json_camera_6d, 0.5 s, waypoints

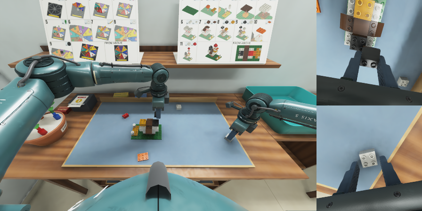R 370 145 526, 1 74 67, 79 -42 45, 41. L 2 38 523, 0 73 68, 3 -68 73, 31. Base. Head 0 42. Camera 510, 0 -74 -67
{"right": {"position": [0.370, 0.145, 0.526], "rotation": [-0.617, -0.524, 0.588, 0.787, -0.419, 0.452], "gripper": 0.041}, "left": {"position": [0.002, 0.038, 0.523], "rotation": [-1.000, -0.018, 0.024, 0.030, -0.680, 0.732], "gripper": 0.031}, "base": [0.000, 0.000, 0.000], "head": [0.000, 0.732]}

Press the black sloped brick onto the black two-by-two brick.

{"right": {"position": [0.370, 0.145, 0.526], "rotation": [-0.616, -0.524, 0.588, 0.787, -0.420, 0.451], "gripper": 0.041}, "left": {"position": [-0.009, 0.062, 0.511], "rotation": [-1.000, -0.019, 0.022, 0.029, -0.674, 0.738], "gripper": 0.001}, "base": [0.000, 0.000, 0.000], "head": [0.002, 0.732]}
